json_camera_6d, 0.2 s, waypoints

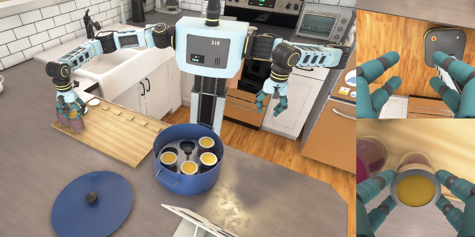R -478 -22 1050, 0 78 63, 98 13 -15, 45, tips 20 -30 130, 19 31 131, -19 32 131, -19 -32 131. L 351 -37 887, -1 77 63, -94 -23 27, 38, tips 18 27 131, 19 -27 131, -19 -27 131, -19 27 131. Base. Camera 754, 1 -77 -64
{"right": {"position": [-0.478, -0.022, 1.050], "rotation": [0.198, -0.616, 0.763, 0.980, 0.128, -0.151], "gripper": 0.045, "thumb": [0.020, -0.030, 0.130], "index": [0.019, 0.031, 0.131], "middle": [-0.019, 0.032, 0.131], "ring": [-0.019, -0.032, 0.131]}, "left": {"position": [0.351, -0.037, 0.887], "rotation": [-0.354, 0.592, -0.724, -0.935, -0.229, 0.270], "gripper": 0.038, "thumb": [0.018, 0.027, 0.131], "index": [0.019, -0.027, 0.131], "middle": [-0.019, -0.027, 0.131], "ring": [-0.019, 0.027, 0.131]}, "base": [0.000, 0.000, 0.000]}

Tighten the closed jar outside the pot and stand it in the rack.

{"right": {"position": [-0.465, -0.038, 1.031], "rotation": [0.103, -0.627, 0.773, 0.995, 0.067, -0.079], "gripper": 0.030, "thumb": [0.018, -0.003, 0.121], "index": [0.019, -0.011, 0.113], "middle": [-0.019, -0.010, 0.113], "ring": [-0.019, 0.010, 0.113]}, "left": {"position": [0.349, -0.036, 0.887], "rotation": [-0.354, 0.592, -0.724, -0.935, -0.229, 0.270], "gripper": 0.038, "thumb": [0.018, 0.027, 0.131], "index": [0.019, -0.028, 0.131], "middle": [-0.019, -0.027, 0.131], "ring": [-0.019, 0.027, 0.131]}, "base": [0.000, 0.000, 0.000]}
